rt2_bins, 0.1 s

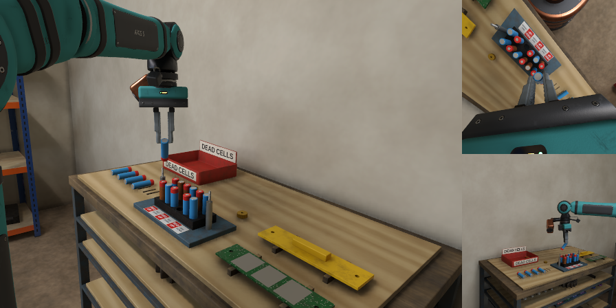R 573 -10 198, -12 -7 -99, -38 93 -2, 17. Base. Camera -169 -297 377, 95 16 -26, 18 -98 5

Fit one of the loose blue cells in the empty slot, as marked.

0 120 120 127 115 144 149 239 128 128 128
